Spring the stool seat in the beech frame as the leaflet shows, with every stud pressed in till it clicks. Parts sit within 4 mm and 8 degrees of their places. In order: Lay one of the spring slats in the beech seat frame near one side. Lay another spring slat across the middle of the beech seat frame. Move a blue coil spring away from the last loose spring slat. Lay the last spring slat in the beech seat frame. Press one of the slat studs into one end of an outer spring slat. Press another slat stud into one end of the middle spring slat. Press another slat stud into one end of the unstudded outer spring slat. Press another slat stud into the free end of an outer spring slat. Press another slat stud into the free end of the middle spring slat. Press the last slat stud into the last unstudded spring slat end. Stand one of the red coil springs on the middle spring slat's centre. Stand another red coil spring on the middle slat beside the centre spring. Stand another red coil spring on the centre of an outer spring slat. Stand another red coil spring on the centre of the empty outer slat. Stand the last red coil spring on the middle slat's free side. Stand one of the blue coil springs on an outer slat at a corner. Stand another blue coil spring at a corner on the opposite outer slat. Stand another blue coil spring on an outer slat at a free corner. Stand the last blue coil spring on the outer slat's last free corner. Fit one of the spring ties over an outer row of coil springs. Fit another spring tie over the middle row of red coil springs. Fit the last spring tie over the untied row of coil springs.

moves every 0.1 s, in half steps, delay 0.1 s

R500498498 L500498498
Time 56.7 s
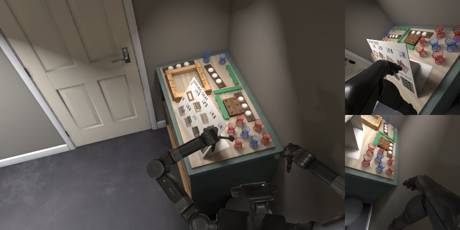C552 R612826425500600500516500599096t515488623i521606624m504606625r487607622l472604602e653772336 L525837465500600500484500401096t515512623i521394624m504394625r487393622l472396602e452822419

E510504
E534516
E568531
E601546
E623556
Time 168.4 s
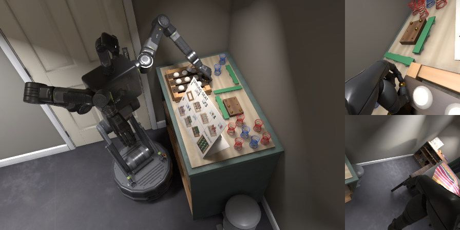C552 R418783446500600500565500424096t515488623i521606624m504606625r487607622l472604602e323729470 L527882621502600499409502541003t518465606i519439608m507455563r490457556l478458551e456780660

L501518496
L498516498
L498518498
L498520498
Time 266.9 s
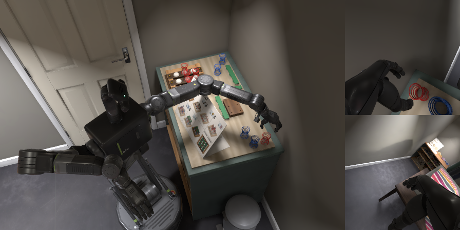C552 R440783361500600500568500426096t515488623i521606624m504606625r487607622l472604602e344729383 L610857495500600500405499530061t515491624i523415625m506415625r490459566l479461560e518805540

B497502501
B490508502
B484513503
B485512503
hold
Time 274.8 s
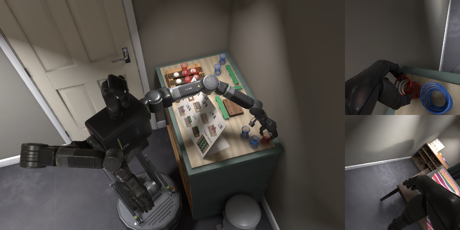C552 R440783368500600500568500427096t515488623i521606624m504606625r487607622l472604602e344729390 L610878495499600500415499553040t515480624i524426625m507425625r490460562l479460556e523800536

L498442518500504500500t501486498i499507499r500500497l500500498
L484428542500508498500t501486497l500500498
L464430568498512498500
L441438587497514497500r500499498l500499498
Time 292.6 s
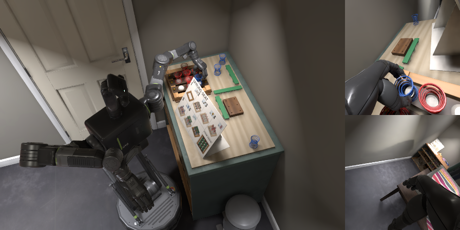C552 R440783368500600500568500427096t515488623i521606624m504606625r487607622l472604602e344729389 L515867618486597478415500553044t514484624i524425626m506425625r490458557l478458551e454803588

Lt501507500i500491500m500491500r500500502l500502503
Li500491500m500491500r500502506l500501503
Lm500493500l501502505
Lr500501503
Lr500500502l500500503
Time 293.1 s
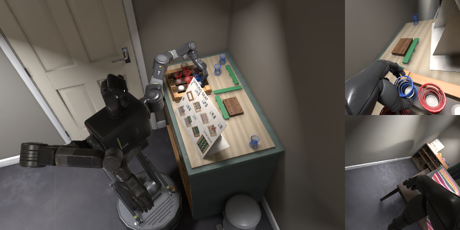C552 R440783368500600500568500427096t515488623i521606624m504606625r487607622l472604602e344729389 L515867618487597478415500553060t515491624i524416626m506416625r490460561l478460554e454803588

Lr500500502l500500503
Ll500500502
L501494496r500500502
L501480496r500500502l501500501
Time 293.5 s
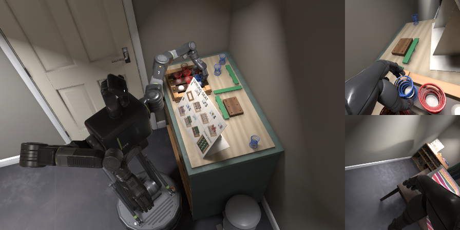C552 R440783368500600500568500427096t515488623i521606624m504606625r487607622l472604602e344729389 L515867618487597478415500553061t515491624i524415626m506415625r490460564l478460558e454803588

L501462494
L510454476500502498500
L529458445502502498500l500501501e473460502
L549470413505504497500e473458502
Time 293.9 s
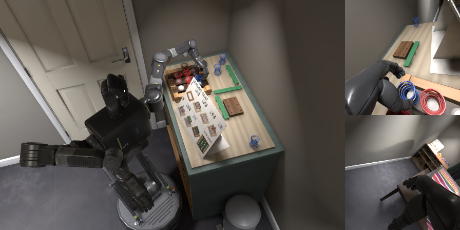C552 R440783368500600500568500427096t515488623i521606624m504606625r487607622l472604602e344729389 L516860616487597478416501554061t515492624i524415626m506415625r490460566l479460559e453800589

L562482389505506497500e485466501
L569492380505506497500e498478500
L569500378505506497500e511482498
L569502378505506495500e523482497
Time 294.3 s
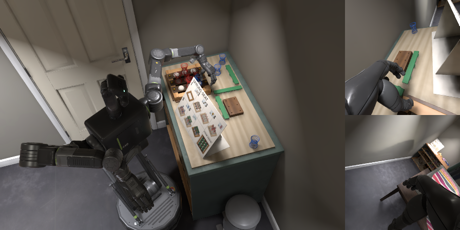C552 R440783368500600500568500427096t515488623i521606624m504606625r487607622l472604602e344729389 L529858595487598482418500557061t515492624i524415626m506415625r490460566l478461560e449792589

L569504376505506495500e536482496
L567504378505506495500
L567504378505508495500
L569506378506508493500
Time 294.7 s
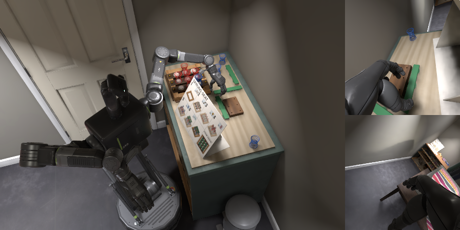C552 R440783368500600500568500427096t515488623i521606624m504606625r487607622l472604602e344729390 L543859571489598486420500560061t515492624i524415626m506415625r490460566l478461560e456788588

L569506378506508493500
L569504380506508493500
L567504380505508495500
L567506378507508495500
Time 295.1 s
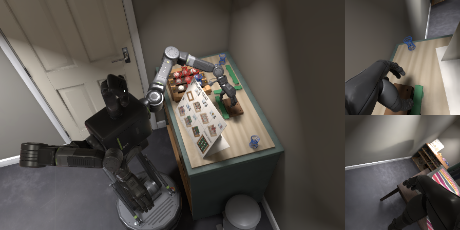C552 R440783368500600500568500427096t515488623i521606624m504606625r487607622l472604602e344729390 L557861548492599491424500565061t515492624i524415626m506415625r490460566l478461560e471787585

L567506380507506495500
L569506378506506493500
L569506380506506493500
L567508380506508493500
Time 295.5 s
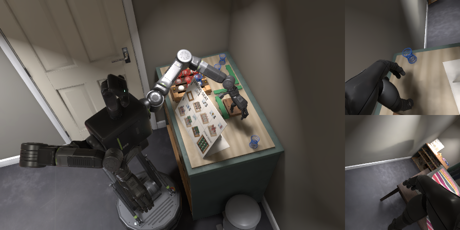C552 R440783368500600500568500427096t515488623i521606624m504606625r487607622l472604602e344729390 L571862524495600495427499568061t515492624i524415626m506415625r490460566l478461560e489787577

L567510380505508495500
L565514386503506495500
L560516393503504495500
L549522413503504495500
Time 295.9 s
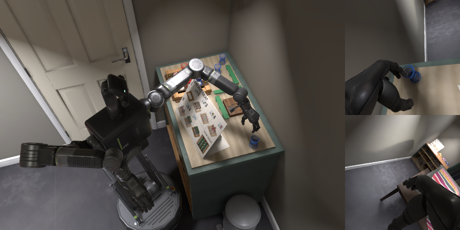C552 R440783368500600500568500427096t515488623i521606624m504606625r487607622l472604602e344729390 L582865504497600498430499572061t515492624i524415626m506415625r490460566l478461560e506795564

L536526434
L522524460
L508512483500500498500
L500502498
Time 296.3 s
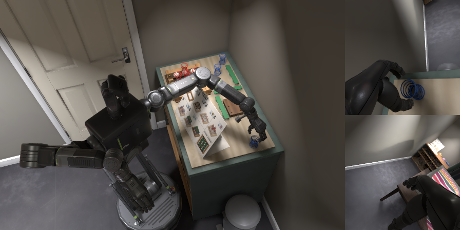C552 R440783368500600500568500427096t515488623i521606624m504606625r487607622l472604602e344729390 L591870490499600500432499573061t515492624i524415626m506415625r490460566l478461560e515802553

hold
hold
hold
hold
L500512500
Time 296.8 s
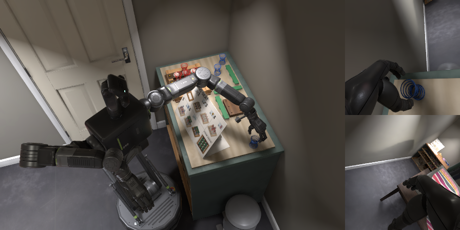C552 R440783368500600500568500427096t515488623i521606624m504606625r487607622l472604602e344729390 L591870490500600500432500573061t515492624i524415626m506415625r490460566l478461560e515802552

L502526500
L500532500
L500528500
L498522500502500498500
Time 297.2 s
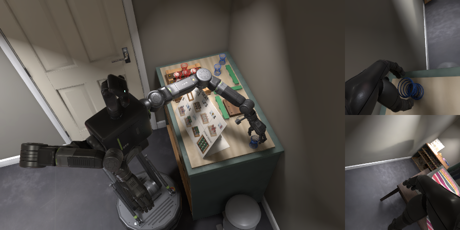C552 R440783368500600500568500427096t515488623i521606624m504606625r487607622l472604602e344729390 L591874490499600500432500573061t515492624i524415626m506415625r490460566l478461560e515803551

L498514498
L498506498
hold
L498498500
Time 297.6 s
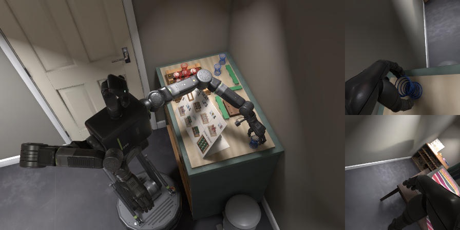C552 R440783368500600500568500427096t515488623i521606624m504606625r487607622l472604602e344729390 L591878491500600501432499573061t515492624i524415626m506415625r490460566l478461560e516804550

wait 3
Lt500497500i500502500m500503500
Lt500492500i500507500m500508500
Lt500488500i500511500m500512500
Lt500494500i500507500m500503500
Lt500496499i500502499m500502499l501500499
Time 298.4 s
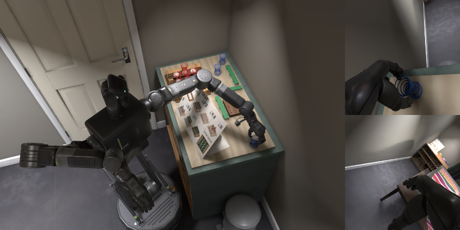C552 R440783368500600500568500427096t515488623i521606624m504606625r487607622l472604602e344729390 L591878491500600501432499573047t515485624i524422626m506423625r490460566l478461560e516804550

Lt500492499i499502499m500504499r500500497l501500498
Lt501486498i499505499m500507499l501500497
Lt501488498i499506499r500500497
Lt501487498i500508499m500508498r500500497l501500497
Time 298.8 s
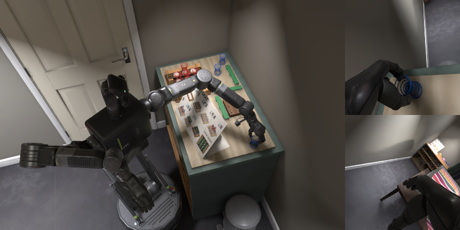C552 R440783368500600500568500427096t515488623i521606624m504606625r487607622l472604602e344729390 L591878491500600501432499573041t515480624i523424625m506425625r490460564l479461558e516804550

L498494498m500509498
L498488498t500487498r500500497l501499498
L498470500500498500500m500508498r500499497l500500498
L497448503500494500500
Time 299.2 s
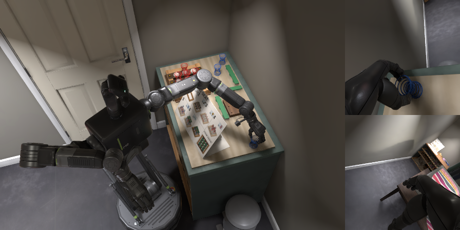C552 R440783368500600500568500427096t515488623i521606624m504606625r487607622l472604602e344729390 L591878491500600501432499573040t515481624i524425625m506426625r490460561l479461555e516804551

L494424519500484500500m500507498r500499497l500500498
L489410539500476500500
L484406570500466500500
L479414592500460500500r500499499l500499499
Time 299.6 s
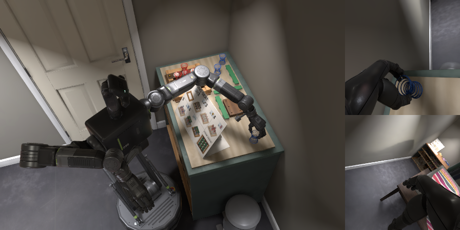C552 R440783368500600500568500427096t515488623i521606624m504606625r487607622l472604602e344729390 L590865494500600501425499566040t515481624i524426625m506426625r490459558l479461553e512799556

L474428611500454500500
L471440616500452500500e432466562
L472452621500452500500r500499499l500499499e430464556
L472458623500450500500e432466548
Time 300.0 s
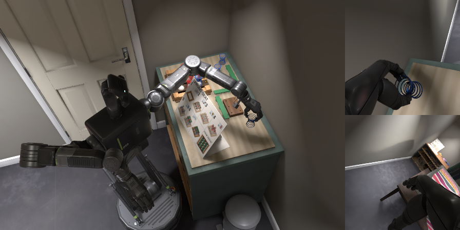C552 R440783368500600500568500427096t515488623i521606624m504606625r487607622l472604602e344729390 L586850515500600501409500541040t515481624i524426625m506426625r490458557l478460552e500791569

L471466625502448502500e433464540
L472470623500446502500e439472533
L472472621500446500500e442474528
L473474619502446500500e448478523
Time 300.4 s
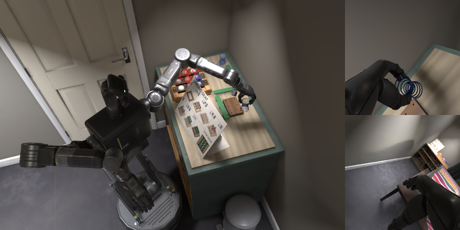C552 R440783368500600500568500427096t515488623i521606624m504606625r487607622l472604602e344729390 L580844540500600500400500506040t515481624i524426625m506426625r490458556l478459551e486784577

L469476616502446500500
L468476612502446500500
L465476609502448500500
L463474606500446500500
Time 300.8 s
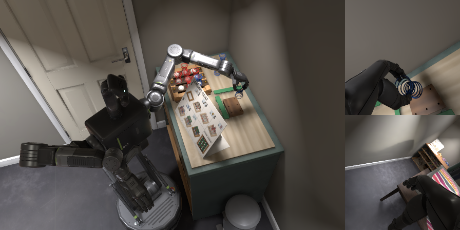C552 R440783368500600500568500427096t515488623i521606624m504606625r487607622l472604602e344729390 L574839564500600500405500470040t515481624i524426625m506426625r490458556l478459551e476780581

L460474602500446500500
L457476599502446500500
L455476598502446500500
L451474596502448500500
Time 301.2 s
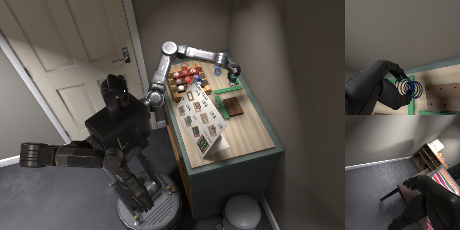C552 R440783368500600500568500427096t515488623i521606624m504606625r487607622l472604602e344729390 L566835585500600500422500437040t515481624i524426625m506426625r490458556l478459551e469776583

L448474593500448500500
L442472593500446500500
L439472588500446500500
L432472589502446502500
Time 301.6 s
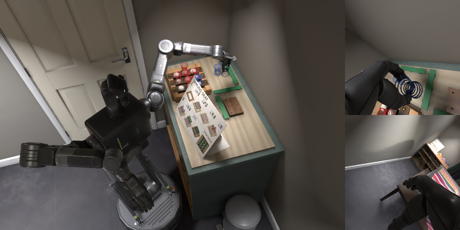C552 R440783368500600500568500427096t515488623i521606624m504606625r487607622l472604602e344729390 L556830604501600500450500413040t515481624i524426625m506426625r490458556l478459551e464772583

L429472584502446502500
L424472581502448500500
L418472580502448500500
L414476581500446500500
